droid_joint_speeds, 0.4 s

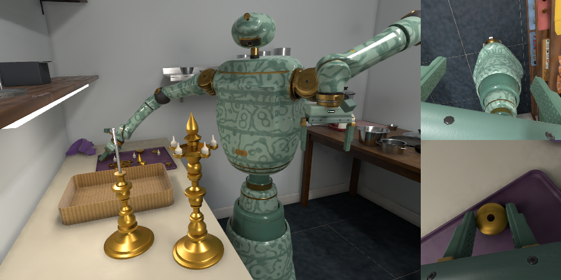R joints 42 78 -83 53 45 -12 -94, 375 -799 26, 46 -53 -71, -76 -65 0, 39. L joints 25 123 -21 144 133 -78 95, 256 364 284, -1 0 -100, 57 -82 0, 110. Torso joints 357. Base. Camera 1003 593 523, -71 -64 -28, -66 75 -3

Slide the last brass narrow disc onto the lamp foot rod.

[0.26, 0.32, 0.12, 0.73, 0.13, -0.45, -0.18, 1.00, -0.01, 0.00, 0.01, 0.00, 0.00, 0.00, 0.01, 0.00, 0.000, 0.000, 0.000, 0.000]
